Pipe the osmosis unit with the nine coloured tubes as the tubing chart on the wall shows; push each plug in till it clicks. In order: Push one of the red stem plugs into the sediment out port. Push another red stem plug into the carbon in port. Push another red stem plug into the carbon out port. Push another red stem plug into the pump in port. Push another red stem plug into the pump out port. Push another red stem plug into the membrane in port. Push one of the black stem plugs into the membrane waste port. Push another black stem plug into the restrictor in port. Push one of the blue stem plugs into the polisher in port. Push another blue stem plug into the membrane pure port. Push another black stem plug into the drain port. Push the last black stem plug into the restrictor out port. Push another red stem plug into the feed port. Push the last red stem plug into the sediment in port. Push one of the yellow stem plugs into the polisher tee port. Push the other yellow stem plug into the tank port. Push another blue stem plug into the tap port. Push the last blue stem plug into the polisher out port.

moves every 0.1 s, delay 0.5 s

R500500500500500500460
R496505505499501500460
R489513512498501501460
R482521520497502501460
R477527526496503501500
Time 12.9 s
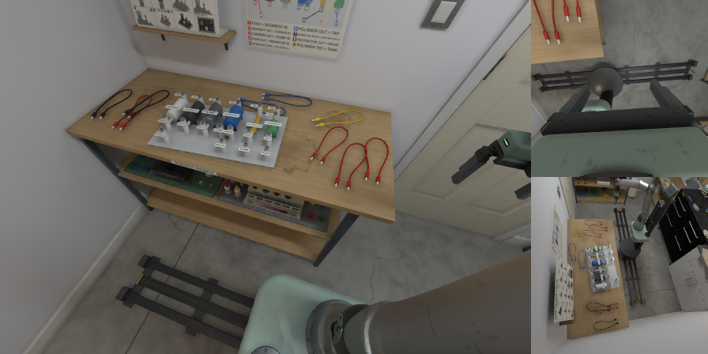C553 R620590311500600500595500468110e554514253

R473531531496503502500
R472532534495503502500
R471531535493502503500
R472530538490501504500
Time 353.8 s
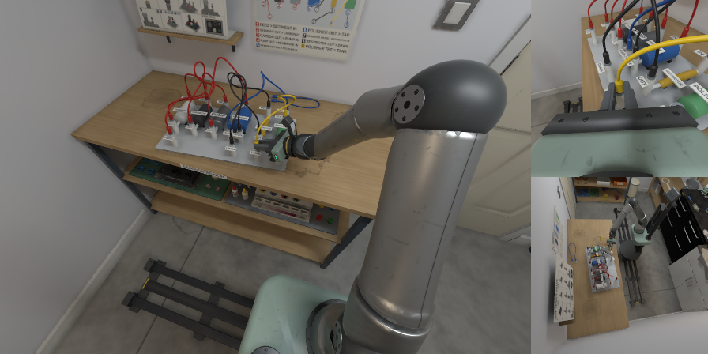C553 R494629384422541547551499586014e553533302

R500500500
hold
hold
R500500500500500500513
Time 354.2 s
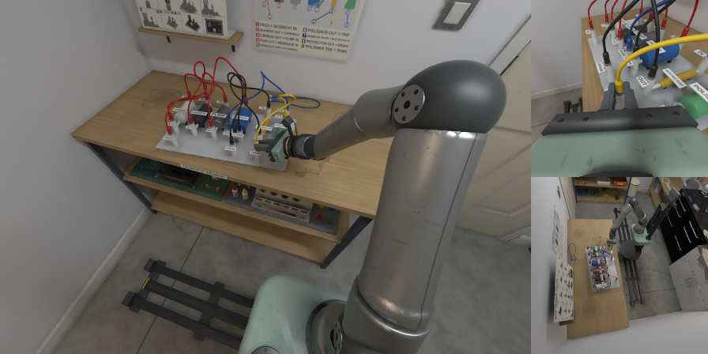C553 R494629384422542547551499586014e554533302

hold
hold
hold
R505497497500500500509
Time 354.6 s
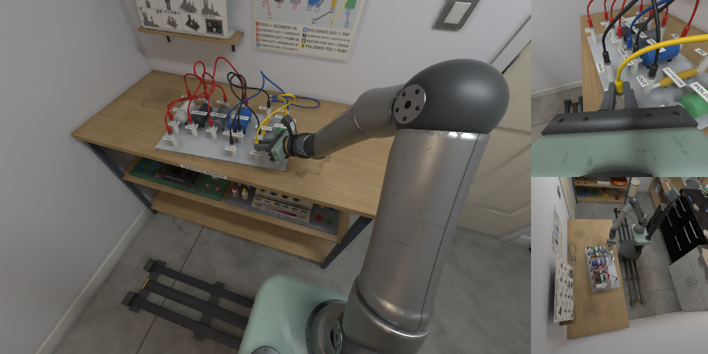C553 R494629383423543546551499586014e553533301

R514491492
R524483486
R531478481
R533472482498498496500
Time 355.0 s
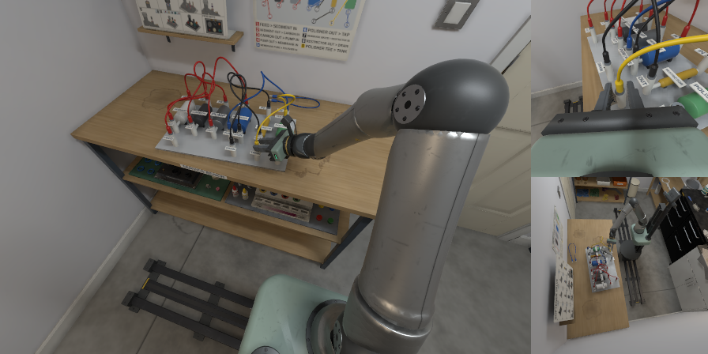C553 R494629383423543546551499586027e553533301

R530465487495494491500
R522462495492491486500
R513464503491489481500
R512469510491488478500
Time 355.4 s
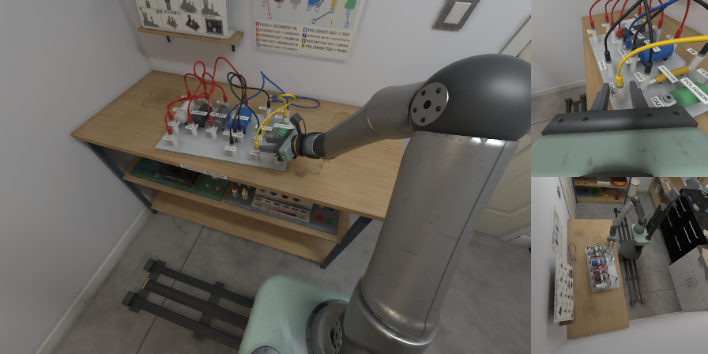C553 R501623379423543547551499586036e555529296

R519477514492487478500
R529486516493486479500
R537493517494485479500
R542499517496484480500
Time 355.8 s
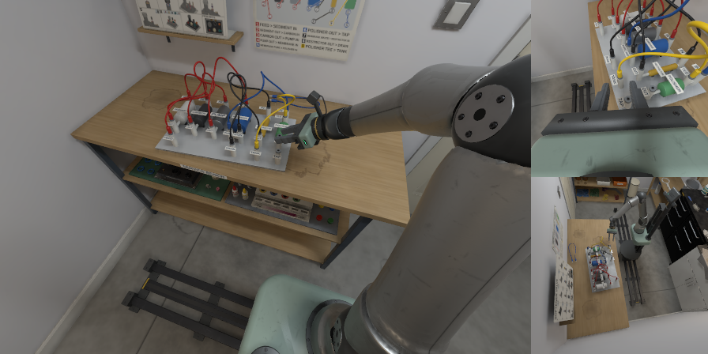C553 R513608375427559535543499590036e554521282

R545503517498483482500
R544505515499484484500
R540506513500487486500
R534506511500489488500
